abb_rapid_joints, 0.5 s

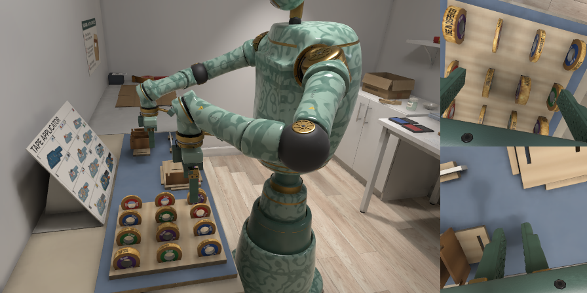R joints 67 27 -74 79 99 -107 80, 519 -158 99, 0 -1 -100, -5 100 -1, 20. L joints 65 60 -70 118 110 -112 96, 399 276 170, 0 0 -100, -6 100 0, 110. Torso joints 381. Base. Camera 448 947 602, -17 -89 -43, -99 17 4
T_ROB_R: MoveAbsJ [67.1,26.9,-74.2,79.3,99.0,-106.6,80.4], vmax, fine, tool0;
T_ROB_R: g_MoveTo 19.9;
T_ROB_L: MoveAbsJ [65.0,59.8,-69.7,118.4,110.4,-111.7,95.7], vmax, fine, tool0;
T_ROB_L: g_MoveTo 110.0;
Set_torso [380.8];
Set_base [0.0,0.0,0.0];

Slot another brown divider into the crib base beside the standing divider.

T_ROB_R: MoveAbsJ [67.7,30.7,-69.2,64.9,98.3,-103.4,60.3], vmax, fine, tool0;
T_ROB_L: MoveAbsJ [65.0,59.8,-69.7,118.4,110.4,-111.6,95.6], vmax, fine, tool0;
Set_base [0.1,0.0,0.0];
